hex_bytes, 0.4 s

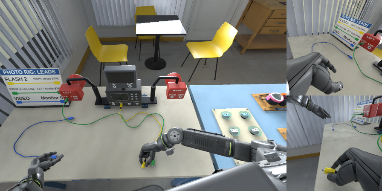R 6 653 139, -26 70 -66, -91 4 41, 3, tips 13 29 104, 13 52 105, 6 37 54, -8 34 48, -18 34 44. L -351 557 149, 37 63 68, 93 -17 -34, 15, tips 12 -20 104, 12 -59 105, 6 -37 63, -8 -34 56, -18 -33 50. Base. Head -15 50. Camera 686, 0 77 64, 100 0 0

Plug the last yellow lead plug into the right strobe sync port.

75D7985B66BD980CF6FFF8068557E580B7BC7E48008008007F380B7F47F98157FC800800800800800800CEA800800800800800800800800800800800800800800800800800800800800
